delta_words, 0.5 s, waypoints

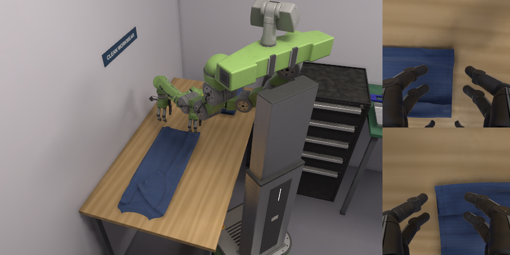R -28 1271 1545, 0 100 0, -31 0 -95, 59, tips 19 -37 147, 18 38 147, -18 38 147, -18 -38 147. L -219 1221 1607, 0 100 0, 31 0 95, 59, tips 19 38 147, 18 -38 147, -18 -38 147, -18 38 147. Base. Camera 1344, -3 63 77, 100 4 0

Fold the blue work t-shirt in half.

R left 1 down 4 tipaway 0 open 1t500500500i500500500m500500500r500500500 L left 1 down 57 tipaway 0 open 1t500500500i500500500m500500500r500500500 B500500500
